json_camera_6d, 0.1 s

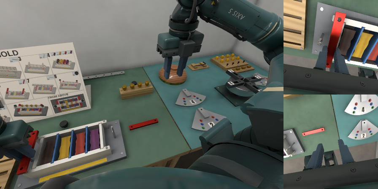R 102 -69 399, 1 72 69, 96 -21 20, 36. L -333 172 352, 1 73 69, 96 -21 21, 17. Base. Camera 465, 0 -72 -69
{"right": {"position": [0.102, -0.069, 0.399], "rotation": [-0.291, -0.663, 0.690, 0.957, -0.209, 0.203], "gripper": 0.036}, "left": {"position": [-0.333, 0.172, 0.352], "rotation": [-0.292, -0.655, 0.697, 0.956, -0.207, 0.206], "gripper": 0.017}, "base": [0.000, 0.000, 0.000]}

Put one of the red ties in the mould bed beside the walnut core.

{"right": {"position": [0.102, -0.069, 0.398], "rotation": [-0.290, -0.663, 0.690, 0.957, -0.209, 0.202], "gripper": 0.036}, "left": {"position": [-0.334, 0.179, 0.356], "rotation": [-0.289, -0.658, 0.695, 0.957, -0.206, 0.203], "gripper": 0.000}, "base": [0.000, 0.000, 0.000]}
